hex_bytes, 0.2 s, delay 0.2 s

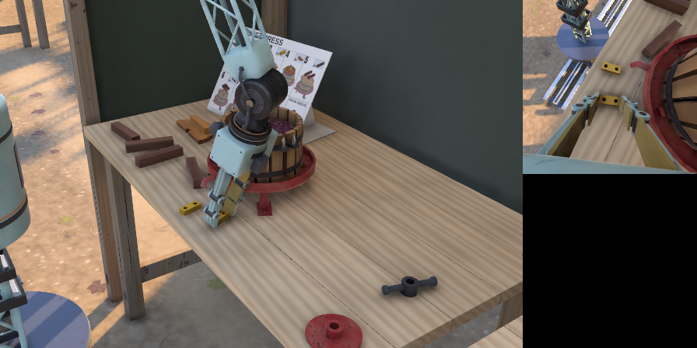R -91 739 1201, -27 94 20, 60 0 80, 51. Camera 1531, 0 47 88, 100 0 0

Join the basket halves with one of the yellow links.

8058007F1800800800C3A
